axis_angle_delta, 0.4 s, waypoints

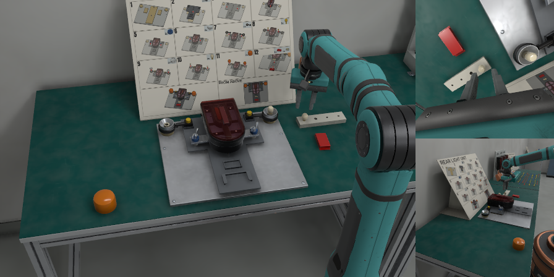R 634 -95 81, 0 0 -100, 39 92 0, 31. Base. Camera -447 483 1035, 71 -17 -68, -23 -97 1

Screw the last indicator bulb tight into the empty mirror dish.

position: -0.2 -0.8 -4.2; rotation: 0.00 0.01 1.00 8.5
base: 0.0 0.0 0.0
